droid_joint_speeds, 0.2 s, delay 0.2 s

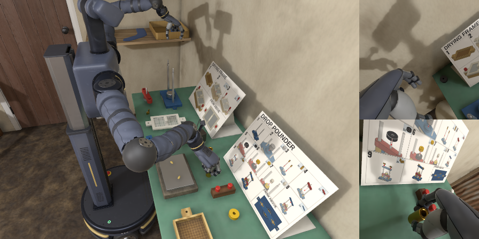R joints 90 80 -116 125 36 -75 106, 433 -411 64, 0 0 -100, 70 -71 0, 19, tips 15 34 124, 24 67 125, 6 68 125, -10 41 57, -21 41 52. L joints -2 112 21 108 101 -67 27, 480 399 381, 0 1 -100, -100 0 0, 68, tips 15 -5 124, 24 -88 125, 6 -89 126, -10 -41 66, -21 -39 59. Torso joints 685. Base. Camera 125 -992 837, 22 76 -61, 96 -26 2

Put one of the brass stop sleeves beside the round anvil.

[0.20, -0.40, -0.03, 0.35, 0.10, -0.24, 0.09, 0.96, 0.000, 0.010, -0.005, 0.000, -0.005, 0.000, 0.000, -0.005, -0.001, 0.001, 0.005, -0.005, 0.000, 0.000, 0.000, 0.03, -0.04, -0.03, 0.05, -0.04, 0.00, 0.03, 0.29, 0.000, 0.000, 0.000, 0.000, 0.000, 0.000, 0.000, 0.000, 0.000, 0.000, 0.000, 0.000, 0.000, 0.000, 0.000, 0.016, 0.000, 0.000, 0.00]
